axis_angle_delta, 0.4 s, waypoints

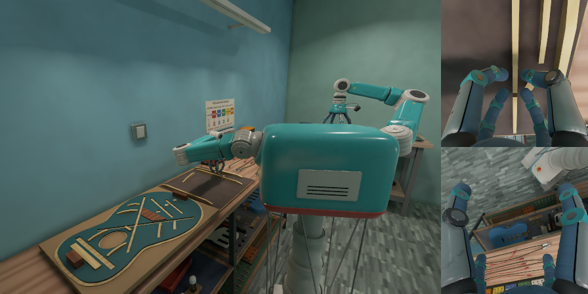R 371 -195 346, 0 0 -100, 0 100 0, 126, tips 0 -73 123, 72 0 123, 0 72 123, -72 0 123. L 395 455 62, 0 0 -100, 96 27 0, 27, tips 0 20 124, 20 0 124, 0 -20 123, -20 0 124. Base. Camera -768 257 556, 95 14 -28, 14 -99 -2

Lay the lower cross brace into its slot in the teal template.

right position: 0.0 0.0 0.0
left position: 0.0 -0.2 -2.7; rotation: 0.04 -0.07 -1.00 0.5; gripper: 1.6; thumb: 0.0 -0.5 0.0; index: -0.6 0.0 0.0; middle: 0.0 0.5 0.0; ring: 0.6 0.0 0.0
base: 0.0 0.0 0.0
